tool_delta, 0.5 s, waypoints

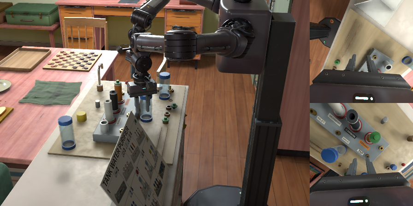R -98 741 1589, -8 100 -6, -59 0 81, 26. L -54 747 1293, 0 100 0, -95 0 -31, 32. Base. Camera 922, 0 49 87, 100 0 0

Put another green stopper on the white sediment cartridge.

R344392579499522499506 L384361588501500464500 B500500500
